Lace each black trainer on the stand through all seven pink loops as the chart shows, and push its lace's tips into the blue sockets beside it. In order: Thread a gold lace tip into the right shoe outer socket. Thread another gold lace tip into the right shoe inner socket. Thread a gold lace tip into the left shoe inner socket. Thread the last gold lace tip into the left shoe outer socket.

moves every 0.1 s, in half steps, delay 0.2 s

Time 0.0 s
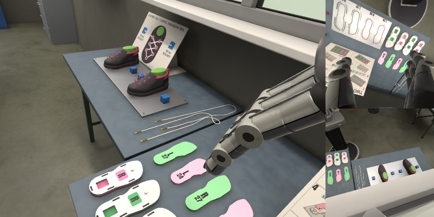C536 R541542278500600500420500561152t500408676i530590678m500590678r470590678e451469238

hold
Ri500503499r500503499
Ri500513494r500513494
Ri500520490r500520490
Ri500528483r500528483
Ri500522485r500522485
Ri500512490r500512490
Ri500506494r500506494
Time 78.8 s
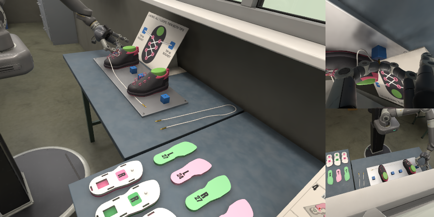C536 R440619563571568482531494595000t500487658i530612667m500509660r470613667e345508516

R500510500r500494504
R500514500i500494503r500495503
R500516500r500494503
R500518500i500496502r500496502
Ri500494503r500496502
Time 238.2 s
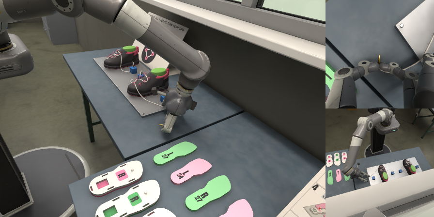C536 R515629402476597510523495597000t500487657i530614666m500508660r470614665e443520401

Rt500505498i500492505m500492496r500492505
Rt500504498i500493504m500494496
Rt500503498i500493504m500495497r500494503
hold
R498496502500504500500r500496502
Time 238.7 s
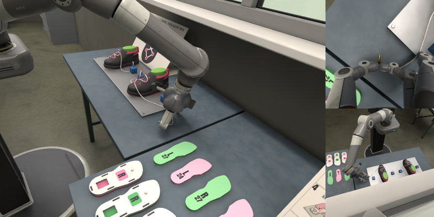C536 R514628403476596511531497595000t500487658i530603672m500508661r470604672e442518402

R496490506498512500500r500496502
R489480515494534502500
R480472527490556507500i500499500m500494496r500496501
R472468536489572509500t500504498i500498500m500493496r500497501
R469466542487582509500t500505497i500498501m500491495r500498501
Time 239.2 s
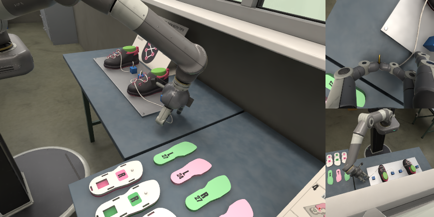C536 R512624407477596513555502584000t500487658i530600674m500508661r470598675e440512403

R467464544485590511500t500506497i500496501m500490494r500498501
R465464545485592513500t500507496m500489493
R465466547485592515500i500497501
R465468549487594517500m500488493
R466474553487594517500
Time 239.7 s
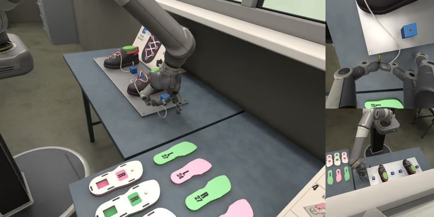C536 R503615419479596517598519512000t500487658i530595676m500508660r470595676e434495413

R466480557487592517500
R464482563487590519500
R464484563487590521500
R466486563487592521500e475470544
R467486565489592521500
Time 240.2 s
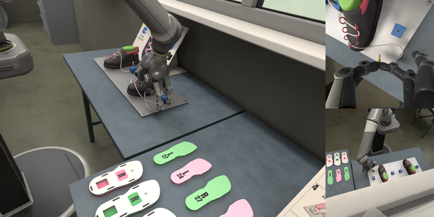C536 R493609435481596523564530429000t500487658i530595676m500508661r470595676e426484427

R466486563490592523500
R464486563490592523500
R464494559490590525500
R466504551490588525500
R472516534491574521500
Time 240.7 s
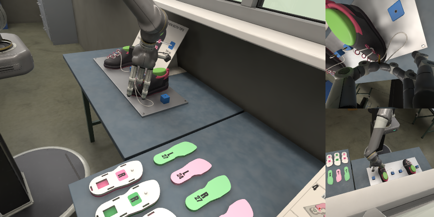C536 R483605453484594529477525406000t500487658i530595676m500508661r470595676e419477440

R479522520495558516500
R488520507497536510500
R498514500498514504500
R500508500
R500502500500500500500t500506497m500492495r500499501
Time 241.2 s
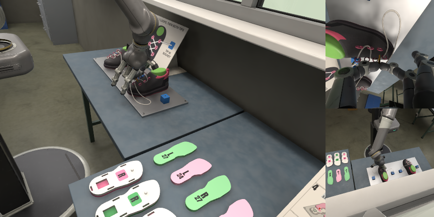C536 R478610458485594531434514426000t500487658i530595676m500508661r470595676e417477446

Rt500504498m500495497
R500500500500500500500i500501500r500501500
R500500500502502500500i500502499r500502499
R502500498510510499500m500494497
R504500496522518498500
R506498494532526498500
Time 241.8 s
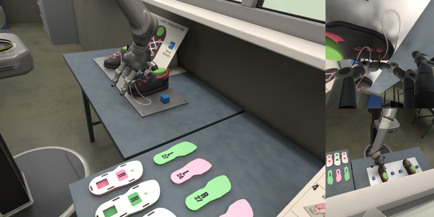C536 R479610458486593533433515428000t500487658i530596676m500508661r470596676e418477445

R507500491538532499500m500493496
R509502489532524498500t500505497i500499501m500492495r500499500
R509506489520514497500t500506497m500491495
R511510491504506494500t500505497i500498501m500492495r500498501
R509510491491502489500t500504498m500494497
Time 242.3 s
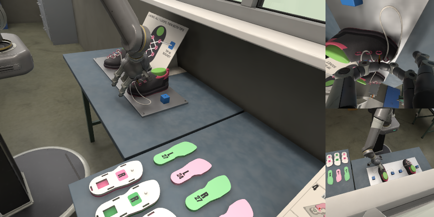C536 R481611457498581559419533451000t500487658i530596675m500508661r470596676e422479432

R507508491487500485500i500501500r500501500
R506506494489500487500i500501500m500493496r500501500
R504504496493500492500
Rm500494497
hold
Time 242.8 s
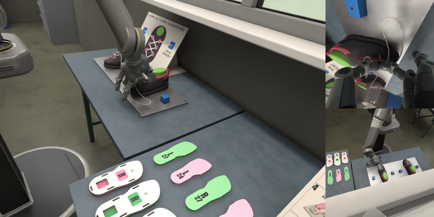C536 R483613455507584553422538450000t500487658i530596676m500509661r470596676e419477434

Ri500501499r500501499
Rt500503498m500495497
Rt500501499i500501500m500498499r500501500
R500498500t500499500i500500501m500501500r500500501
R500496500t500498500i500499501m500502500r500499501
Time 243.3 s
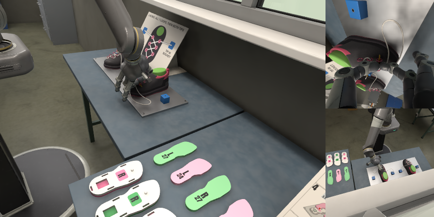C536 R483613454507585553422538450000t500487658i530597675m500509661r470597675e419477434

R500496498t500495500i500504498m500507500r500504498
R502494496502502498500t500494500i500514492m500508499r500514492
R503492492506502498500i500516490r500516490
R507494485520508503500i500515490r500515490
R513500481531514510500t500499500i500513490r500513490
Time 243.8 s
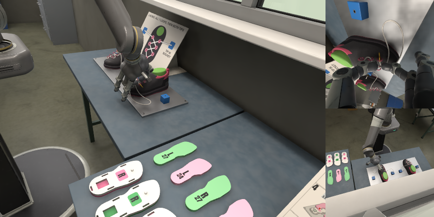C536 R484612453509583554422540451011t500482658i530608670m500516660r470608670e419476432

R519514483523510518500i500512491r500512491
R518524495508498524500i500509493r500509493e545548485
R512526505499492518500i500505496
R507520508497494508500
R501512508496496502500
